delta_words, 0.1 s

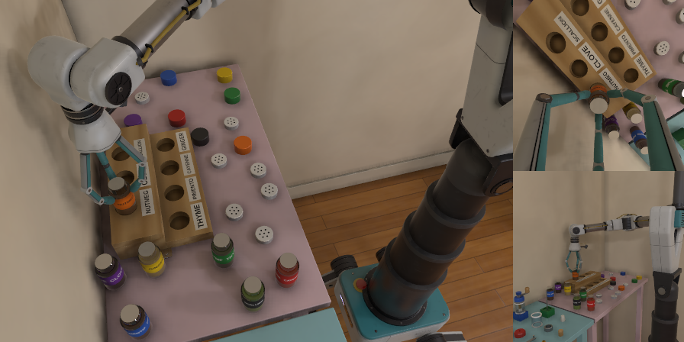R -274 666 481, 1 100 -2, 58 -2 -81, 37, tips 0 -24 198, 21 13 199, -23 13 199. Base. Camera 796, 0 79 62, 100 0 0

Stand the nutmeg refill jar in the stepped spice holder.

R down 11 away 1 tipaway 0 close 15t500527491i463480483m536478483
